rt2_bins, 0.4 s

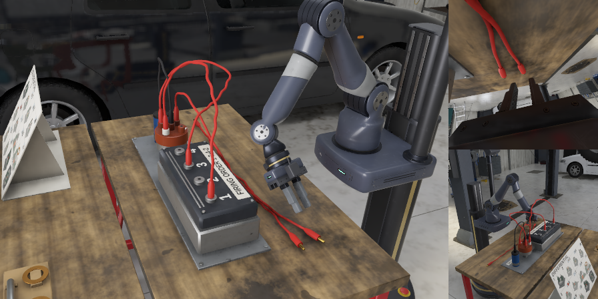R 412 225 75, -22 68 -71, -95 -30 1, 26. Base. Camera 1002 1025 779, -36 -80 -49, -92 39 3

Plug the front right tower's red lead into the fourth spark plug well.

0 122 145 100 126 126 130 194 128 128 128
